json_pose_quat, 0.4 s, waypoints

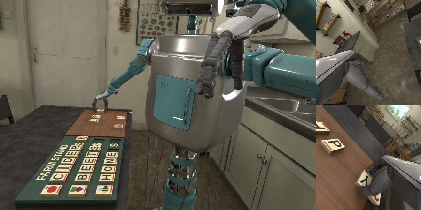R 29 -765 780, 1 0 -100, 87 -50 0, 48, tips 15 15 125, 21 78 125, 4 78 125. L 387 339 1183, 0 0 -100, -100 0 0, 96, tips 15 12 123, 21 -106 124, 4 -106 125. Base. Camera 709 509 1234, -68 -69 -27, -73 68 9
{"right": {"position": [0.029, -0.765, 0.780], "rotation": [0.001, 0.866, 0.501, 0.003], "gripper": 0.048, "thumb": [0.015, 0.015, 0.125], "index": [0.021, 0.078, 0.125], "middle": [0.004, 0.078, 0.125]}, "left": {"position": [0.387, 0.339, 1.183], "rotation": [0.000, 0.707, -0.707, 0.000], "gripper": 0.096, "thumb": [0.015, 0.012, 0.123], "index": [0.021, -0.106, 0.124], "middle": [0.004, -0.106, 0.125]}, "base": [0.000, 0.000, 0.000]}

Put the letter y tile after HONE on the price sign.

{"right": {"position": [0.036, -0.748, 0.809], "rotation": [0.001, 0.841, 0.541, 0.002], "gripper": 0.030, "thumb": [0.017, 0.040, 0.119], "index": [0.021, 0.063, 0.122], "middle": [0.004, 0.071, 0.123]}}
